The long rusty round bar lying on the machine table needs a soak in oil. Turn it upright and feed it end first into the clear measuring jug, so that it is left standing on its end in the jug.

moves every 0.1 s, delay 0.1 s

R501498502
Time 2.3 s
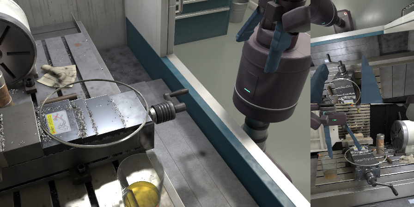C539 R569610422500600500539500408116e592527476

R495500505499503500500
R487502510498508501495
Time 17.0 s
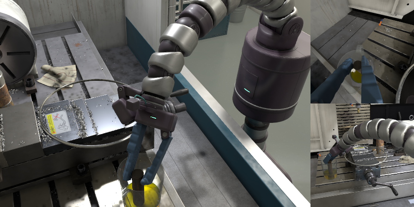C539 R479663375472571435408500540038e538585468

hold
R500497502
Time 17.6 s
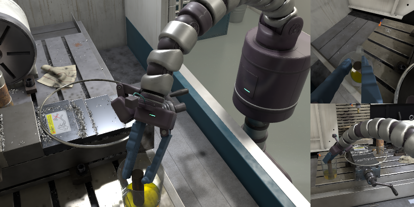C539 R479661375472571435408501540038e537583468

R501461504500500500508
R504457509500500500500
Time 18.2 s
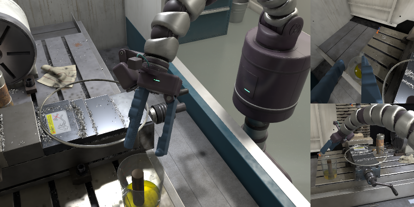C539 R482637381471570435408500540068e544564474

R510485523501500499537
R507488518
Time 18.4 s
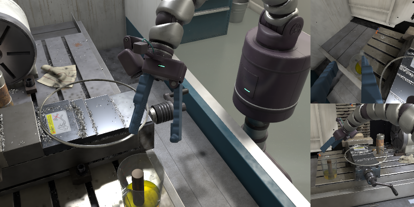C539 R484633386471570434408500540088e548558478

R506495512
R503497506
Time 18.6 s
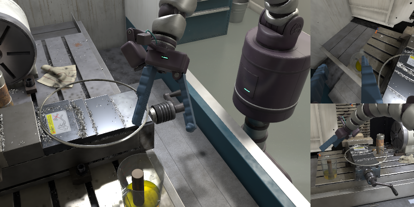C539 R486629391471570434408500540116e550554480

hold
hold
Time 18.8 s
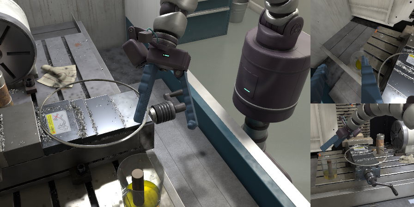C539 R487629392472570435408501540116e550553481

hold
hold
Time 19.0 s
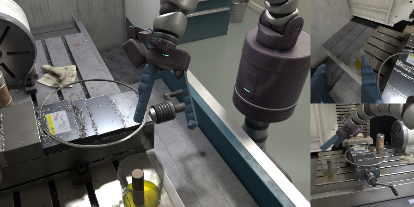C539 R486629392472570435408500540116e550553481

R500497502
hold
hold
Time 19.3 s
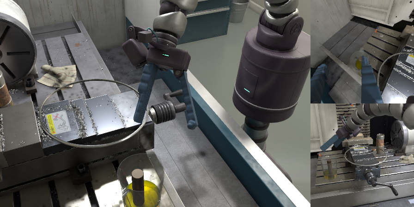C539 R486629392472571435408500540116e550553481

R501498502
hold
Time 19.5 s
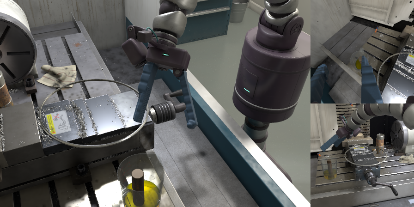C539 R486629392472571435408500540116e550553481

hold
hold
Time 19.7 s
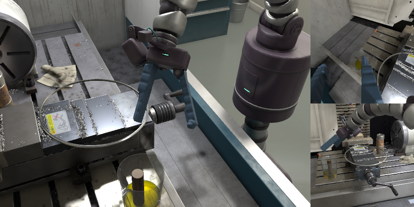C539 R486629392472571435408500540116e550553481

hold
hold
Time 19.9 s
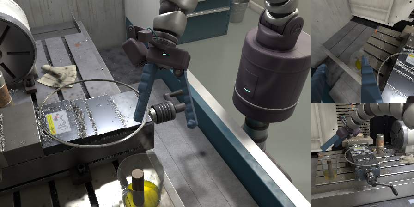C539 R486629392472570435408500540116e550553481

hold
hold
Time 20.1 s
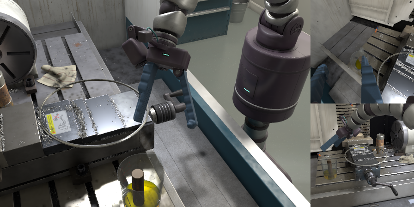C539 R486629392472571435408500540116e550553481

done
